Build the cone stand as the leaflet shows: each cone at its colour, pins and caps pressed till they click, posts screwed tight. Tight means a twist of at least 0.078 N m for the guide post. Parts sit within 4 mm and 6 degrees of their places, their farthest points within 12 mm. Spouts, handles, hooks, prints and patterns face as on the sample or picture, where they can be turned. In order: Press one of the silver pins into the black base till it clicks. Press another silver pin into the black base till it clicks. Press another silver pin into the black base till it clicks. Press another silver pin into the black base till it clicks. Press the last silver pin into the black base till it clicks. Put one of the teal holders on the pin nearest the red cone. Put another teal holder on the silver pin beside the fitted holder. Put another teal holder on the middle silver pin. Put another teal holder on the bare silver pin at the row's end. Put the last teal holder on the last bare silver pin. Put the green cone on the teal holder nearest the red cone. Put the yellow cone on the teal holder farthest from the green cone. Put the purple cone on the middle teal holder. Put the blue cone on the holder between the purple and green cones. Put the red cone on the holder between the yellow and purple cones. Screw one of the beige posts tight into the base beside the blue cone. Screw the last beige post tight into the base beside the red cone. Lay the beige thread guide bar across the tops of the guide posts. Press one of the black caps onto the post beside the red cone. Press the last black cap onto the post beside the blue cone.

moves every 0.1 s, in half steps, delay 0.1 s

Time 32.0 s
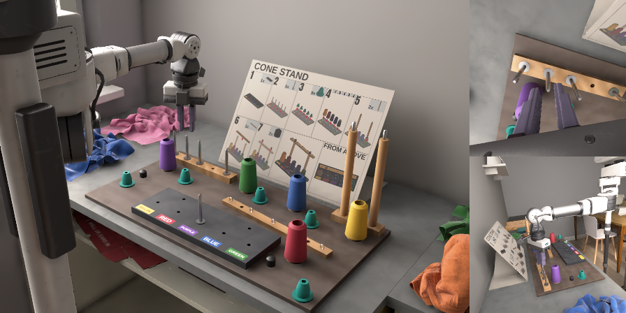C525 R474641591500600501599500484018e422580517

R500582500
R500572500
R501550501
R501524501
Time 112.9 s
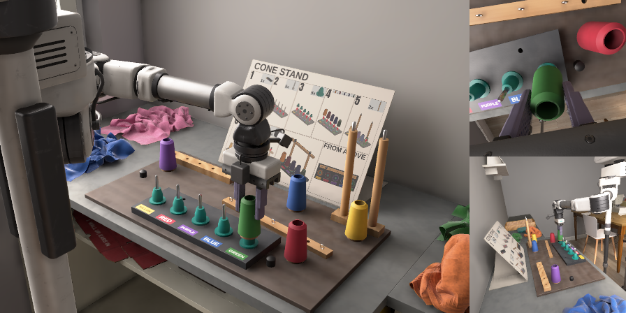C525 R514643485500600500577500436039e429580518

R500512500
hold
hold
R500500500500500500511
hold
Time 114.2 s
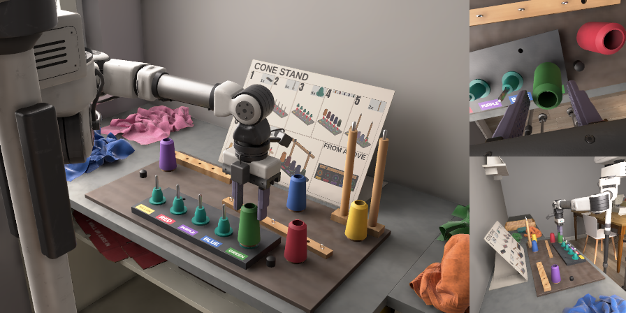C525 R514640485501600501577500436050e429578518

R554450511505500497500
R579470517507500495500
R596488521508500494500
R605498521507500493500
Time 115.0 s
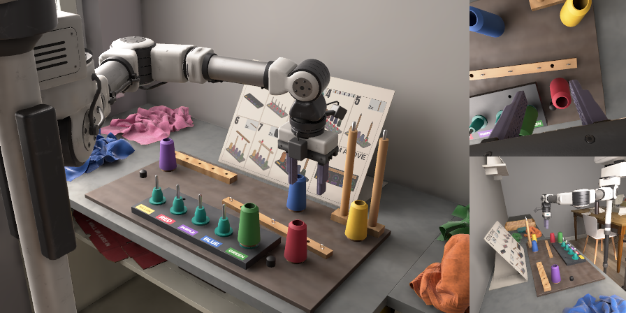C525 R546629492508599510577500436057e456572517

R603508522508500494500
R589522520508500494500
R569536519507500493500
R539542516505500494500
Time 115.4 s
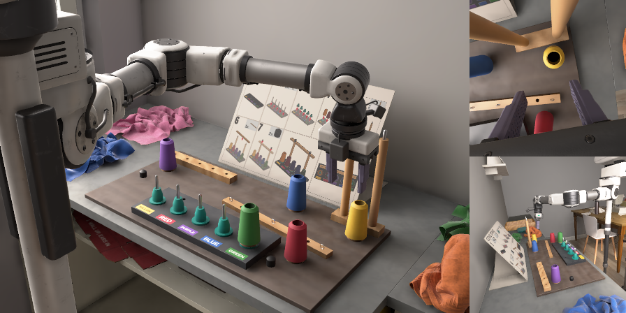C525 R567631496512598514577500437057e473572512

R518540510
R503526505
R501510501
hold
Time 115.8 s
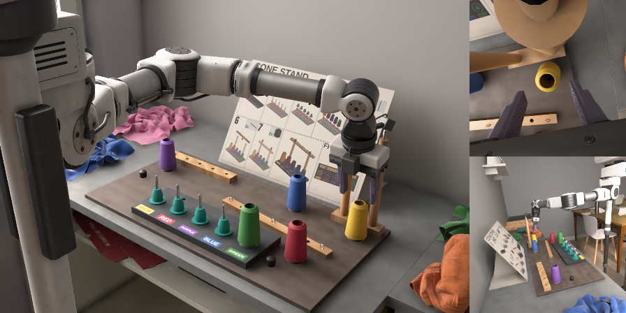C525 R572638498514598516577500437057e476576511

hold
R500516503
R503532505
R507550507
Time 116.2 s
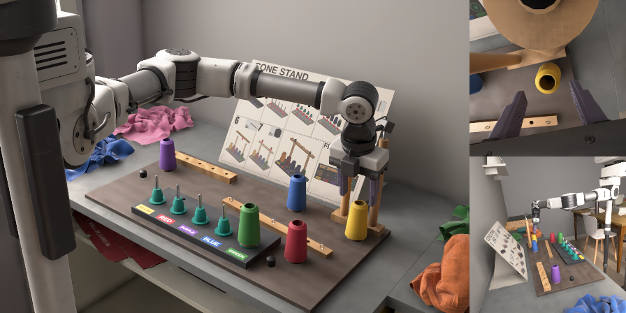C525 R572640499514598516577499437057e476576511

R509554508
R506548508
R503534505
R502516504
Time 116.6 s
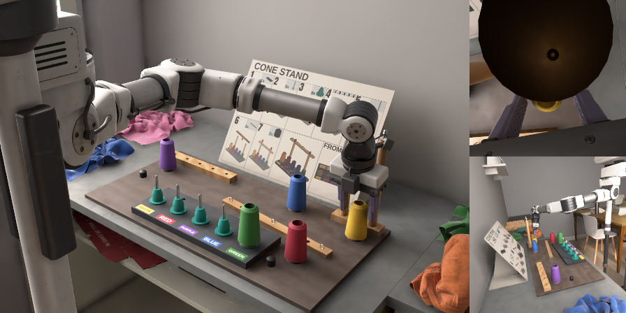C525 R574650500514598516577499437057e478581510

hold
R500500500
R500500500500500500478
hold
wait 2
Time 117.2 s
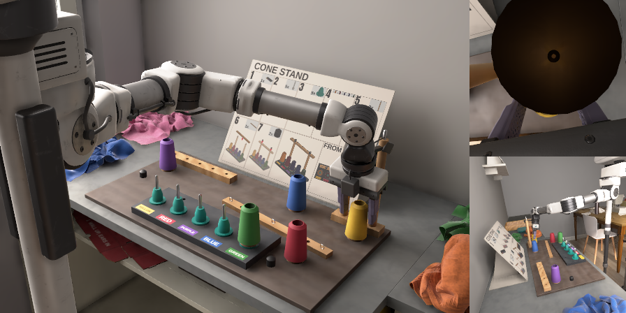C525 R574652501514598516577499437057e478582509

hold
hold
R499498499
R490486499
R476474503e477494511
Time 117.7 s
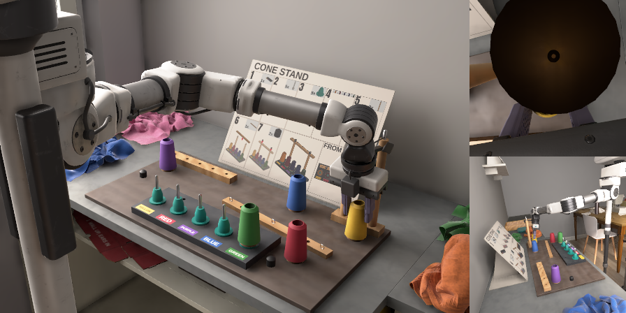C525 R574652500514598516577499437040e478582509

R447470512
R419472519
R402474525
R395474527
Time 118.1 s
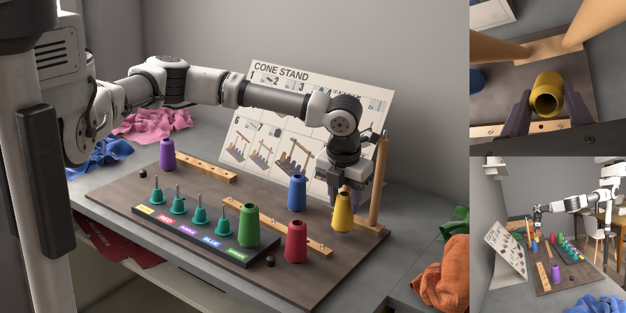C525 R564646502514598517577499437040e468580514

R393476527
R393476527e395488513
R394474529e393490506
R394476529
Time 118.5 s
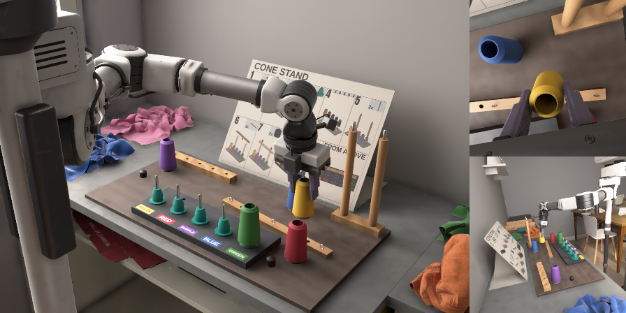C525 R542641508514597517577500437040e446576518

R394476529
R394476526
R395474527
R395476527e391488469
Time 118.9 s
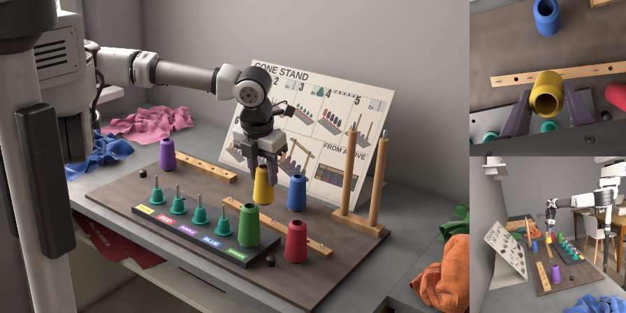C525 R520636514514598517577500436040e422573517

R394476529e387490461
R394476529e391488454
R394476529e395486447
R395476527e400488441
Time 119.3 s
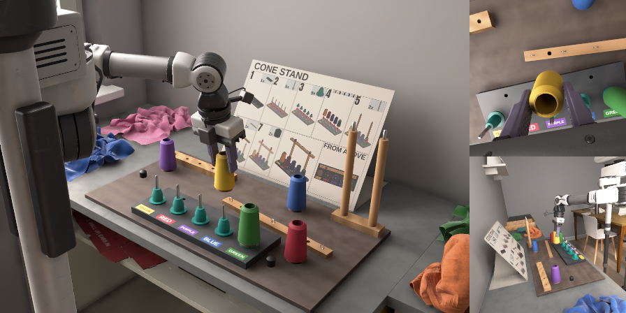C525 R498631520514598517577500436040e399570509

R395476527
R395476527
R398480524
R406484524
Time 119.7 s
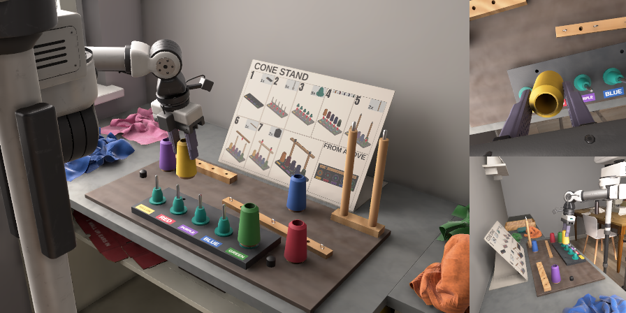C525 R476626525514598517577500436040e379568496

R432500520
R460516512
R485516505
hold
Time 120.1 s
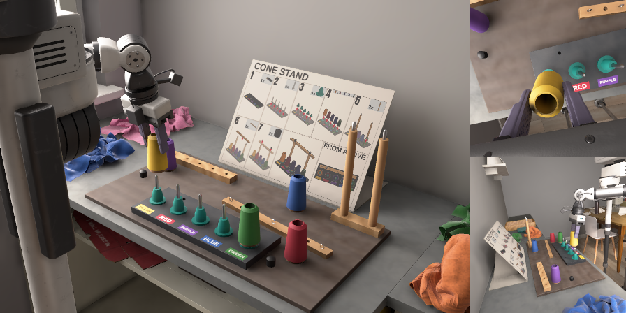C525 R461626529514598517577500436040e369568485

R500500500
hold
R500502500
R500516500
R501534499
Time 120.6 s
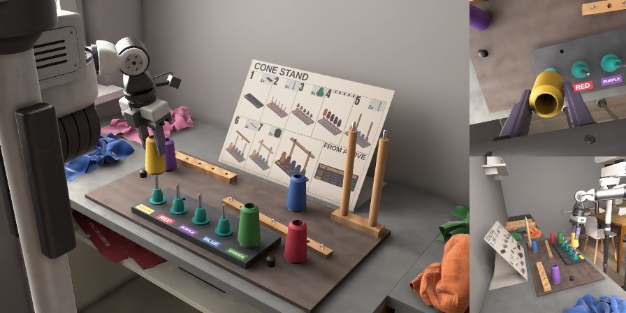C525 R460627529513598517577501437040e369568485

R501552499e500532503
R501562499
R500560500
R500550500
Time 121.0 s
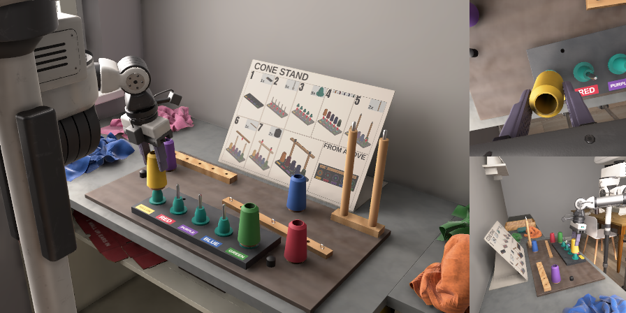C525 R460638529513598517577500437040e369574485

R499538499
R499526499
R500514500
hold
